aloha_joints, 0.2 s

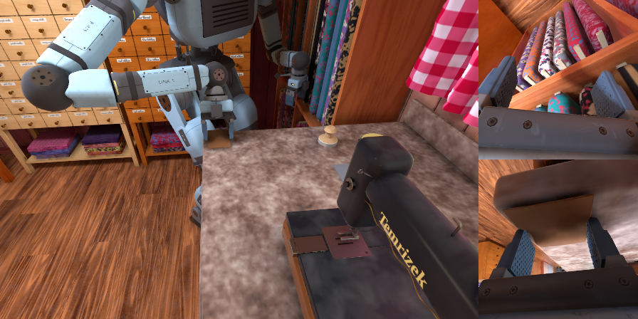R joints 27 63 -63 136 27 -96 112, 369 -341 959, 30 -30 -91, 71 71 0, 67. L joints -4 28 -33 124 22 -104 43, 335 212 860, 0 0 -100, 0 100 0, 94. Torso joints 416. Camera 836 -800 1391, -50 59 -63, 77 64 -1
[-0.067, 0.490, -0.570, 2.166, 0.379, -1.811, 0.745, 1.00, 0.469, 1.105, -1.101, 2.373, 0.474, -1.671, 1.952, 0.71, 0.416]

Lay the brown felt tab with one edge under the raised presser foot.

[-0.065, 0.489, -0.571, 2.166, 0.379, -1.813, 0.745, 1.00, 0.471, 1.108, -1.098, 2.362, 0.477, -1.661, 1.944, 0.61, 0.416]
